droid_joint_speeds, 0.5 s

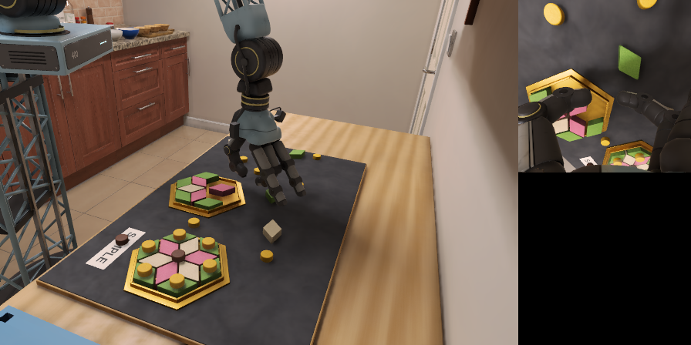R joints 21 47 -4 108 8 25 15, 629 -259 59, 0 0 -100, 69 -72 0, 34, tips 0 -30 158, 30 125 157, 0 27 160, -30 123 158. Torso joints 671. Camera 610 -1038 478, 4 89 -46, 100 -2 5

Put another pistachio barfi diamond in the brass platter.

[-0.05, 0.11, 0.01, -0.25, -0.04, 0.13, -0.03, 0.78, 0.000, 0.000, 0.000, 0.000, 0.000, 0.000, 0.000, 0.000, 0.000, 0.000, 0.000, 0.000, 0.000]
